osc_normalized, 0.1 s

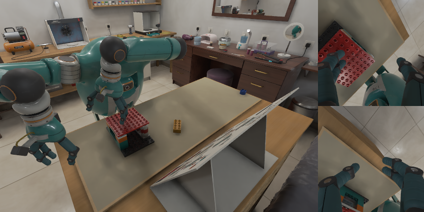R 469 -375 953, -3 -3 -100, -71 -70 5, 48, tips 0 -33 145, 12 32 146, -12 32 147. L 393 -196 990, -22 -19 -96, -71 -64 29, 112, tips 0 65 147, 12 -63 148, -12 -63 148. Base. Camera 886 -332 1334, -66 50 -56, 62 79 -2

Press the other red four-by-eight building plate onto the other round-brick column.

[0.000, 0.000, 0.000, 0.000, 0.000, 0.000, 0.23, 0.000, 0.000, 0.000, 0.000, 0.000, 0.000, 0.000, 0.000, 0.000, 0.000, 0.000, 0.000, 0.000, 0.000, 0.000, -1.00, 0.000, 0.006, -0.002, 0.000, -0.008, -0.002, 0.000, -0.012, -0.002, 0.000, 0.000, 0.000]
